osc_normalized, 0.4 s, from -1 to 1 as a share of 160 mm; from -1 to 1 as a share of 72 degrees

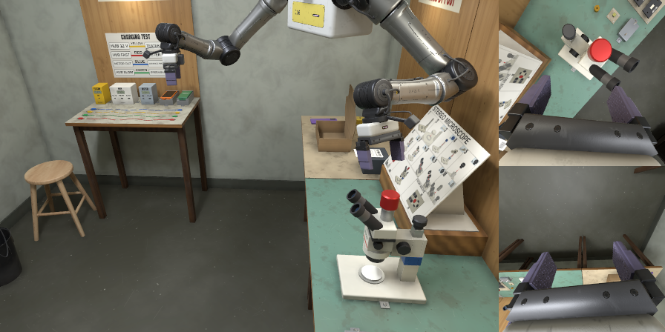R 541 -253 1204, 1 1 -100, -39 -92 -1, 94. L 192 556 1134, -1 39 -92, 100 -1 -1, 94. Base. Camera 836 1172 1587, -34 -80 -49, -91 41 -3

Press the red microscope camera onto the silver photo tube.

[0.000, 0.000, 0.000, 0.000, 0.000, 0.000, -1.00, -0.009, -0.012, 0.003, 0.000, 0.000, 0.000, -1.00, 0.000, 0.000, 0.000]
